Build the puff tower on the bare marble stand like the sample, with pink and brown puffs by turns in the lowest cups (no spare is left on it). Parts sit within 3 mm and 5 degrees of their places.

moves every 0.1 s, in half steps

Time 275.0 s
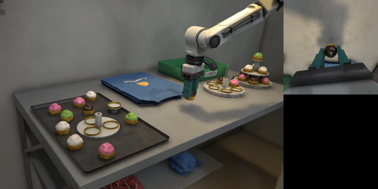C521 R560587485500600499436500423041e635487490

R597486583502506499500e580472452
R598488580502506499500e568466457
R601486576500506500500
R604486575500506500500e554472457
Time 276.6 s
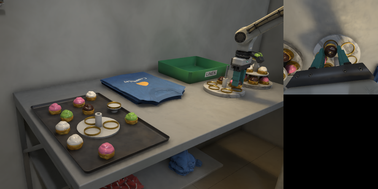C521 R624589532500600500426500432041e660479472

hold
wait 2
R500500500
R500504500
R501508498
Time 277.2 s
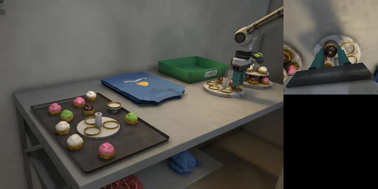C521 R624590532500600500426500432041e659479472

R501510498
R500510500
R500512500
R500510500500500500510
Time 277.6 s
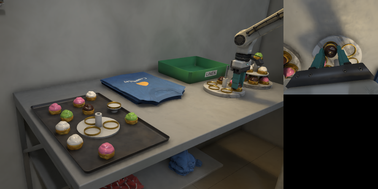C521 R624592531500600500426500432041e659481472

hold
hold
R500500500
hold
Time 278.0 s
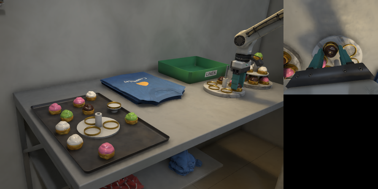C521 R624593531500600500426500432051e659482472

hold
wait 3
R500478500
R494454498
R473436492500498500500
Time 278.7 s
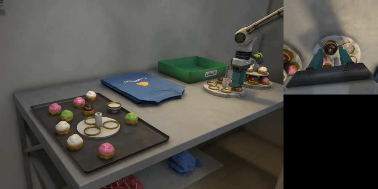C521 R624588531500600500426500432051e660479471

R447436481499496502500e503454503
R414456472501492502500e492470512
R387480464501490502500e478494525
R374496460501490502500e470514531
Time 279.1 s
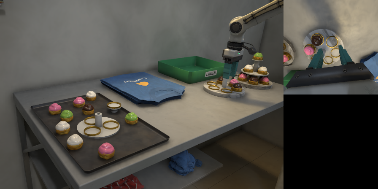C521 R611579527499600501429500429051e658473474

R374504460501490502500e463522537
R374504460501490502500
R374504460501490502500
R374502460501490502500
